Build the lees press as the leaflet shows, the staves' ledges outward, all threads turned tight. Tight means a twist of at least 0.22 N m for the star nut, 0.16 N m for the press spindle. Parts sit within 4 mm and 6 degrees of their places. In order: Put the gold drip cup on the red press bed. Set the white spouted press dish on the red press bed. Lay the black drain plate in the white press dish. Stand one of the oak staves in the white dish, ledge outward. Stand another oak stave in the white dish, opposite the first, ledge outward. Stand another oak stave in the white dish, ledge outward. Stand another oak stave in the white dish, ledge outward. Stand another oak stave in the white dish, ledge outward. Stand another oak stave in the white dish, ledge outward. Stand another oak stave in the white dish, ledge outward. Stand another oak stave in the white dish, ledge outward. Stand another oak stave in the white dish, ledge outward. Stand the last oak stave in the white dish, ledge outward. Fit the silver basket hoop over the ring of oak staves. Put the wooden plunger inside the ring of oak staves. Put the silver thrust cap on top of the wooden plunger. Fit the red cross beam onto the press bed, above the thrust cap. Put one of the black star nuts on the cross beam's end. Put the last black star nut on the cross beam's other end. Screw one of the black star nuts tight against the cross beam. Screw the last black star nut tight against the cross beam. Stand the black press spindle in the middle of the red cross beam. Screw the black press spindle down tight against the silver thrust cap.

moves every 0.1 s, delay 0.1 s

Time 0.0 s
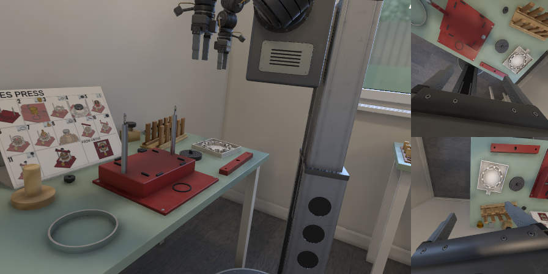C515 R518508593500600500476500403110e567399601 L494499492500600500524500597110e471402440

hold
R500503500 L500503500
R500510500e500509500 L500510500e500510500
R500518500e500518499 L500518500e500518500
R500523499e500523500 L500523500e500523500
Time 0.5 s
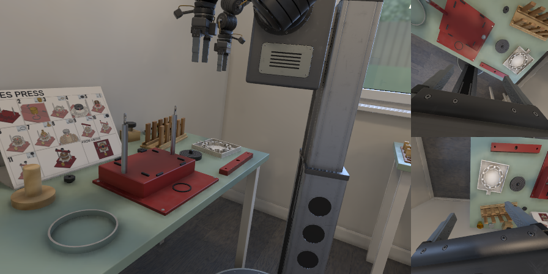C515 R518511593500600500476500403110e566401601 L494502492500600500524500597110e471403440

R500523500e499523501 L500524500e499523501
R500521500e500521501 L500521499e500521500
R500514500e502517498 L500514500e502516498
hold
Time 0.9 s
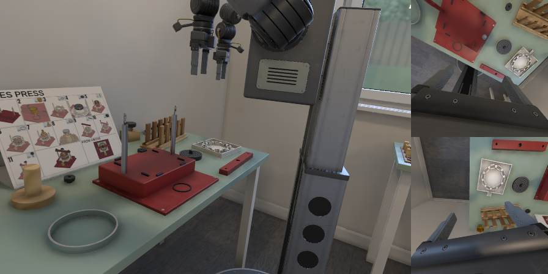C515 R518521593500600500476500403110e566410601 L494511492500600500524500597110e471413440

R500500499
hold
hold
hold
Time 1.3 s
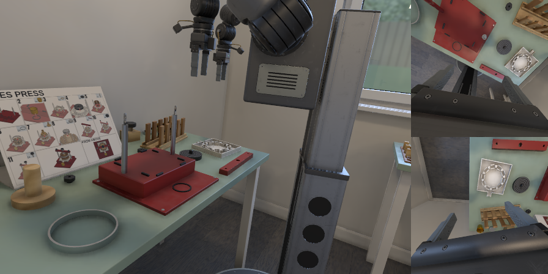C515 R518521593500600500476500403110e567413601 L494512492500600500524500597110e471415440

L495500495500497500500
L488500488500494500500
L477500477500489500500
L466500467500484500500
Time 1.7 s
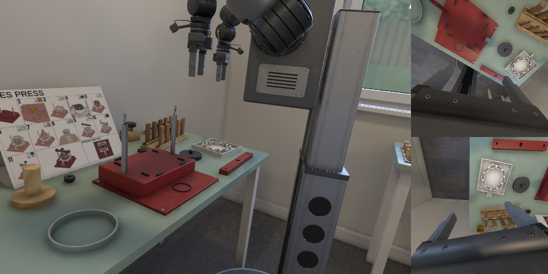C515 R518521593500600500476500403110e567413601 L491512489500600500518500598110e470415437

L457500460500480500500
L454500457500478500500
L453500455500477500500e486504447
L454500454500477500500
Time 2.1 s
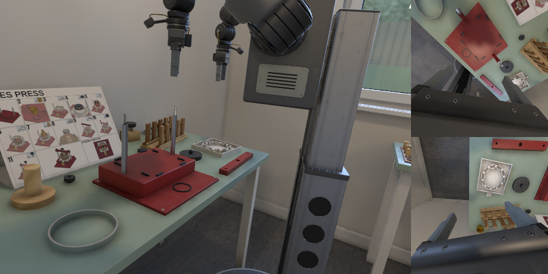C515 R517521593500600500476500403110e567413601 L473512472501600500488500599110e462417418

L456502452500476501500
L460505450499476501500
L466508446499476500500
L473511443500477500500e501513447
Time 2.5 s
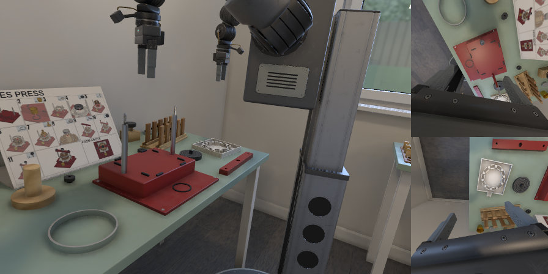C515 R518521593500600500476500403110e567413601 L455513450500600500454500589110e458421394

L479513441500477501500e505514446
L483514441499477501500e507516448
L485514443499478500500e509518451
L485513448500480500500e511518455
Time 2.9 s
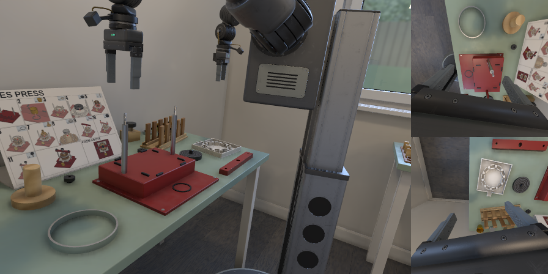C515 R518521593500600500476500403110e567413601 L447519425500600500427500568110e460427371

L487512456500483500500e511516463
L490511464499486500500
L492511470499488501500
L492512472499488501500
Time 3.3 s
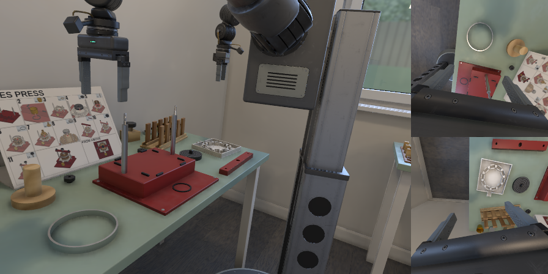C515 R518521593500600500476500403110e567413601 L443524407501600501412500548110e465435355

L494513479500489500500
L496513487500491500500
L498508494
hold
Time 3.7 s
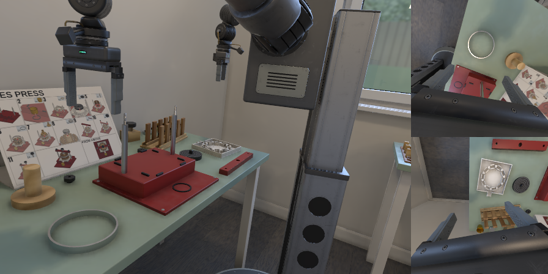C515 R518521593500600500476500403110e567413601 L441530399500600501406500535110e467440348

hold
hold
hold
hold
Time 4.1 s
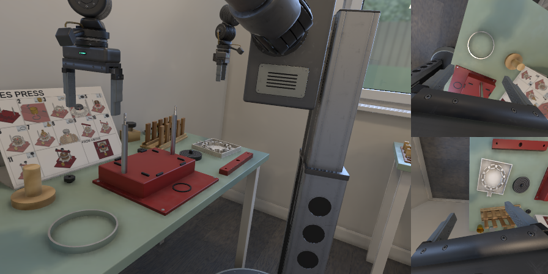C515 R518521593500600500476500403110e567413601 L441530399500600500406500535110e467441347

hold
R500500501
R501500502499501501500
R501500503499501503500
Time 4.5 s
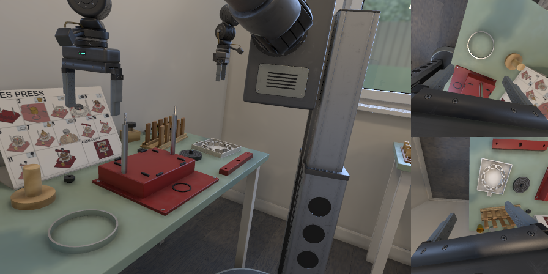C515 R518521593500600500476500403110e567413601 L441530399500600500406500535110e467441347

R501501504499502504500
R502502505498502504500
R502502505498502505500
R501503505498502506500e522516509
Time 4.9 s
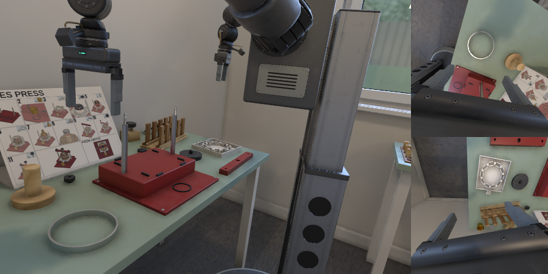C515 R518522595494600497474496404110e572415603 L441530399500600500406500535110e467441347

R500505506497502506500e523520511
R500507506496502507500e524523511
R499508504496502507500e524525511
R497509501495502508500e523530512
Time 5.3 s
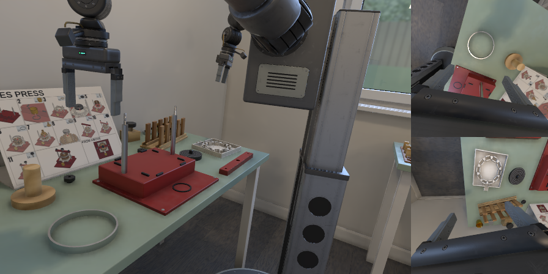C515 R518524597484598492471488405110e582423607 L441530399500600500406500535110e467441347

R494511499495501509500e522534513
R491513498495500509500e519537514
R488515495494498509500e514541514
R484515491494497509500e510544514
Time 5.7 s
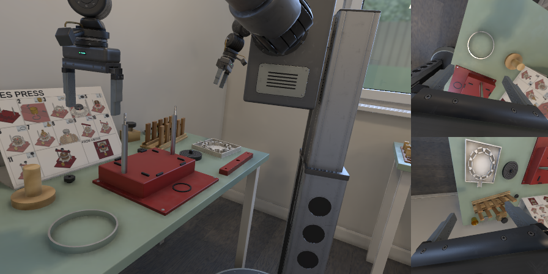C515 R515529597472595484473476407110e592438613 L441530399500600500406500535110e467441347

R481515488494496509500e504545513
R476514484495494509500e497545513
R471513480495492510500e491548513
R468512476496491510500e484546512
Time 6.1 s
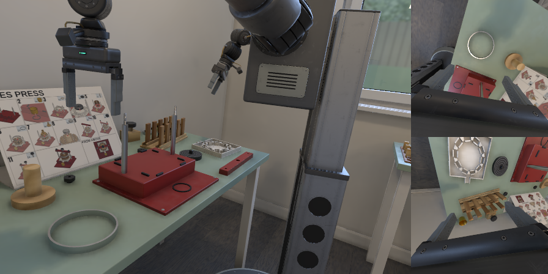C515 R506535591461588473484465408110e593457619 L441530399500600500406500535110e467441347

R466509473497490509500e475541511
R466507470497489508500
R466504468497488507500
R471503468498489504500e462523506 Le500500500
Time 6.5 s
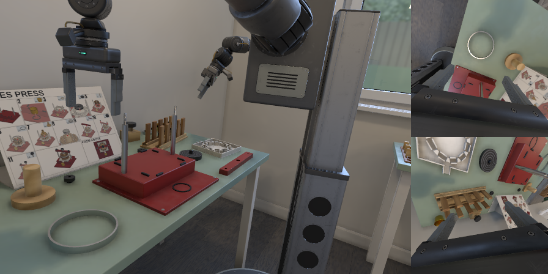C515 R492539578455581462504459409110e583475623 L441530399500600500406500535110e467441347

R476502469499490501500e460512505
R480501470499491498500e458506503
R487502473499493495500e462502501
R493503479500495493500e467496500
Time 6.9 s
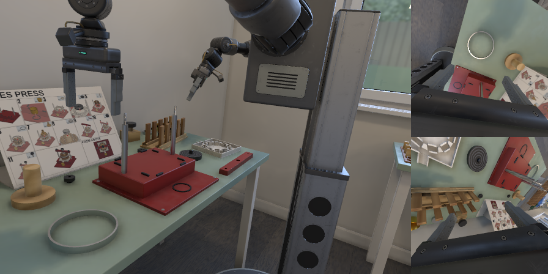C515 R483540565462580454516457411110e567482625 L441530399500600500406500535110e467441347

R497503484502497491500e466490499
R500501489503498490500e469484498
R502500493504499490500e472480497
R503500499506500490500e474478495
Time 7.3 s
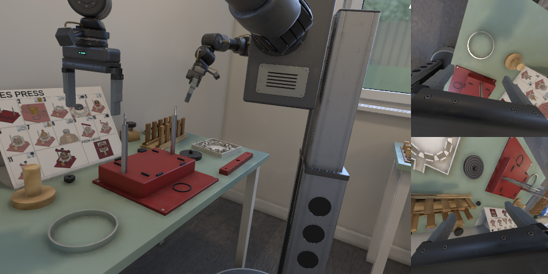C515 R482541559474586455514458411110e552478624 L441530399500600500406500535110e467441347

R504499503507500490500e476475495
R504497507508501491500e479474494
R504495511509502492500e482473493
R504494514510503492500e484469492
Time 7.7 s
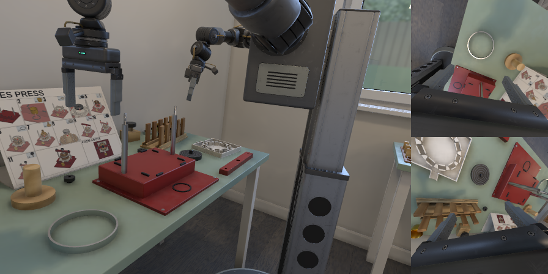C515 R483540561486593465508466406110e543468622 L441530399500600500406500535110e467440347

R505493516510504493500e487470491
R505491517510505494500e490472491
R505490518509505494500e492473491
R505490519509505495500e494474491
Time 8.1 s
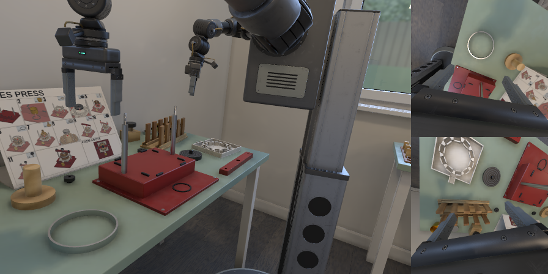C515 R485537568493598480499480402110e537455618 L441530399500600500406500535110e467441347

R505490518509505496500e496477492
R505490517508505496500e497479492
R505491516507505497500e499482493
R504492514506504498500e499484493
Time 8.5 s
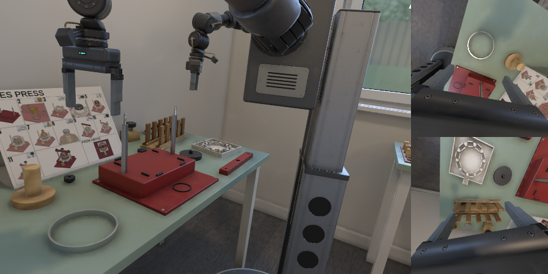C515 R487533575498600491492491401110e536445615 L441530399500600500406500535110e467441347

R503493511505503498500e498487494
R503494508504503499500e500490496
R502496506503502499500e500493497
R501497504
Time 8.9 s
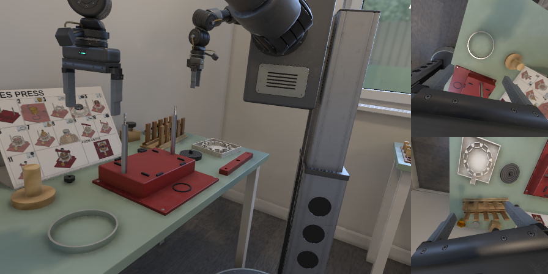C515 R488530580500600499486499401110e536440613 L441530399500600500406500535110e467441347

hold
hold
R499501500500501500462
R497504503
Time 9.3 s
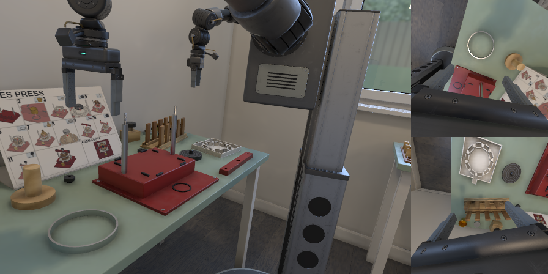C515 R488530581500600500486500401110e536439612 L441530399500600500406500535110e467441347

R492509509500500501500
R485517518501501502500e495519506
R478525525501502503500
R472532532501502503500e489531507
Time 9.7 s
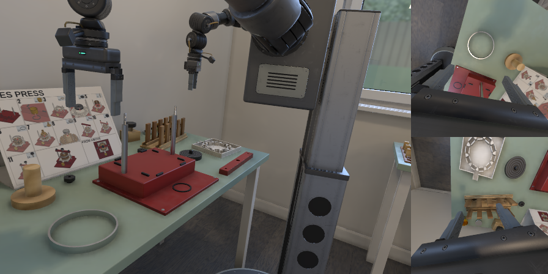C515 R484535586498600500484500401072e535443613 L441530399500600500406500535110e467441347

R468537537501502504500
R467539538501502504500e487533504 L500500500
R467537538501502504500e485531501
R467537538501502505500e483534499
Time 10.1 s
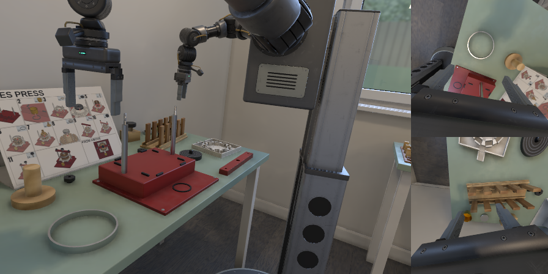C515 R471549599494600501482500402072e529456615 L441530399500600500406500535110e467441347

R467536537502502505500e481531496
R469535535502502504500
R471532532501502504500
R475528527501501504500
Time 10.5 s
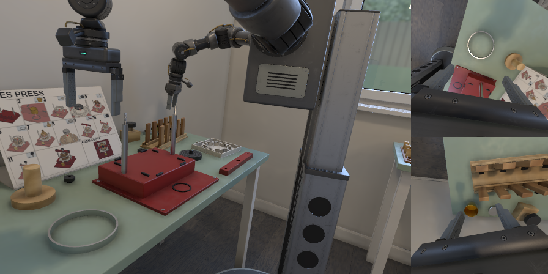C515 R456566616489599502478500402072e520469613 L441530399500600500406500535110e467441347

R479524523501501504500
R481523521501501503500
R483524519501501503500
R487521514501501503500
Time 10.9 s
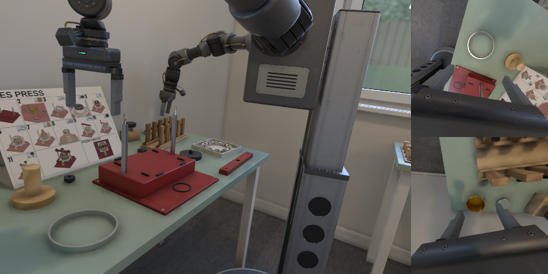C515 R447577626485599503477500403072e512478608 L441530399500600500406500535110e467441347

R492516507501501502500
R496508502
hold
R500499500
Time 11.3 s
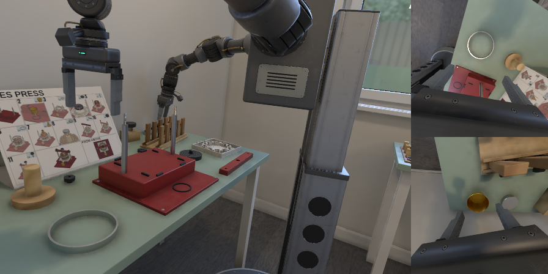C515 R444583628483598504476500403072e507485604 L441530399500600500406500535110e467441347

R500500500
hold
hold
hold
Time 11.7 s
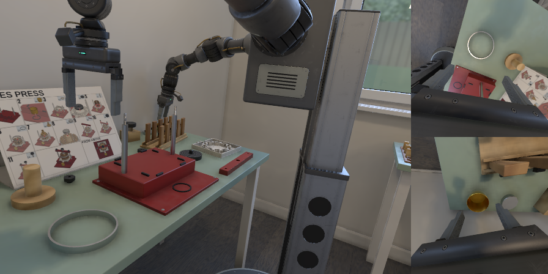C515 R444583629483598504476500403072e508485604 L441530399500600500406500535110e467441347

R500507501
R500514502
R499523501
R499527501
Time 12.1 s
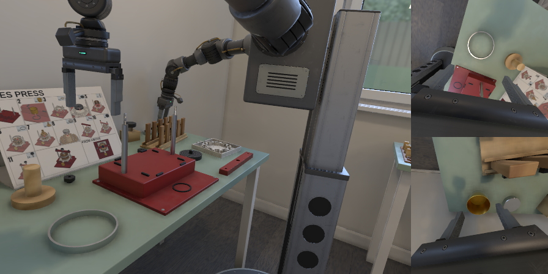C515 R444587629483598504476500403072e507487603 L441530399500600500406500535110e467441347

R500524501
R501517501
R500509500
R500503499
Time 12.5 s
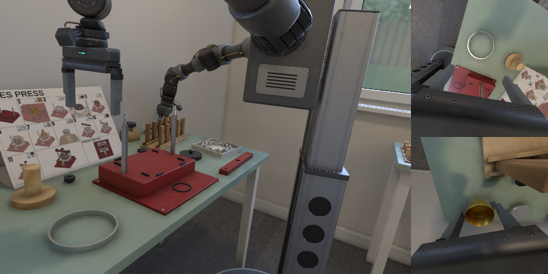C515 R444595629483598504476500403072e504496599 L441530399500600500406500535110e467441347

hold
hold
hold
R500500500500500500495
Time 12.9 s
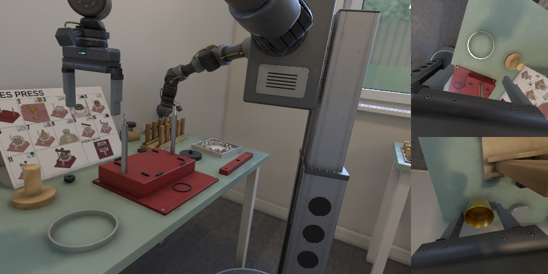C515 R444596629483598504476500403072e504496599 L441530399500600500406500535110e467441347

hold
hold
R500500500500500500495
hold
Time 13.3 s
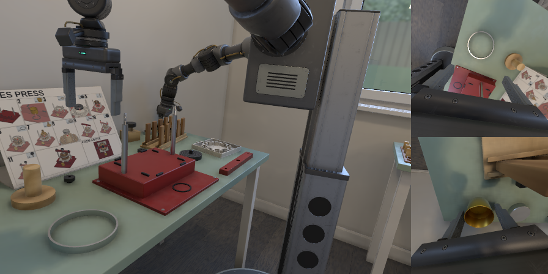C515 R444596629483598504476500403062e504496599 L441530399500600500406500535110e467441347

R501500500500500500495
hold
R500500500500500500495
hold
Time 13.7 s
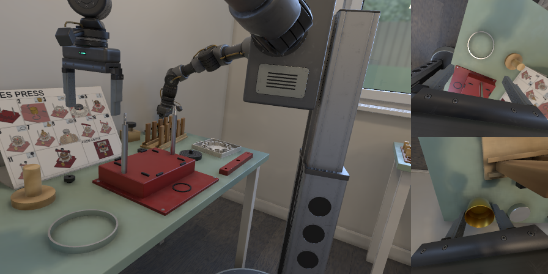C515 R444596629483598504476500403058e504496599 L441530399500600500406500535110e467441347

hold
R500496500
R500489500500498500500
R501478497500493499500
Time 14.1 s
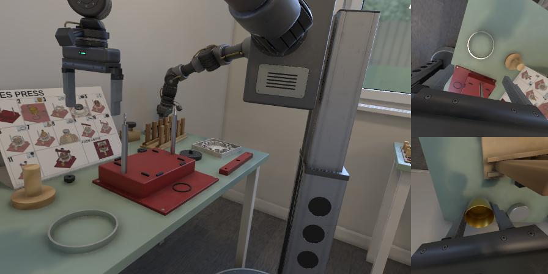C515 R444595629483598504476500403057e504496599 L441530399500600500406500535110e467441347

R501465490500486499500
R502455479500480498500
R502453466499475498500
R503455456499473498500
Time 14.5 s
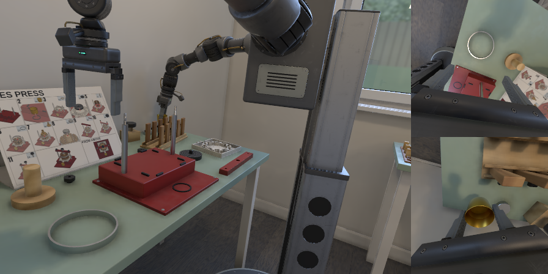C515 R445580623484599501499501400057e508484605 L441530399500600500406500535110e467441347

R503457451500474498500
R503459449500474497500e503465500
R503460449500474497500e499466496
R504461449500475497500e495468492
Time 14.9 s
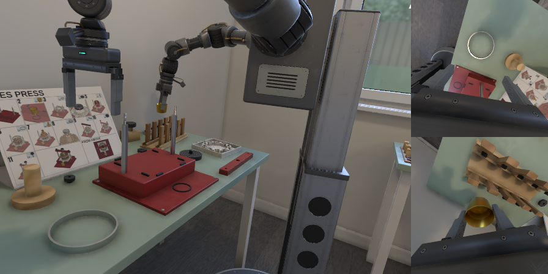C515 R446562603487599496537501407057e511469607 L441530399500600500406500535110e467441347

R503460448501474498500
R504461449501474498500
R503460450501474498500
R503461450501475498500
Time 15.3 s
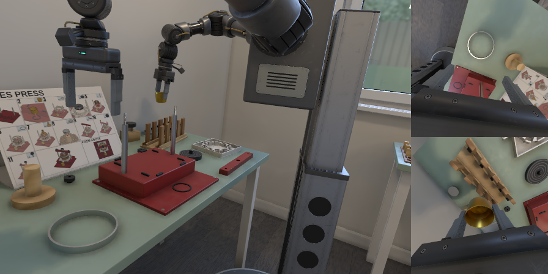C515 R449545581492599494568501427057e510456604 L441530399500600500406500535110e467441347

R503461449501474498500e487469478
R503464446501473498500e485469474
R503470444501473498500e483473471
R504479440501474499500e480479468
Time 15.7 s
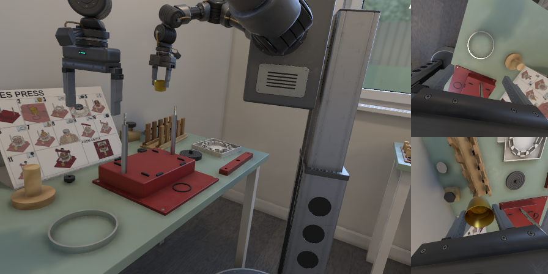C515 R450530560496600493591501458057e505443595 L441530399500600500406500535110e467440347

R504488438502474499500
R503494438502474499500
R503498438501474499500
R504499437501475500500
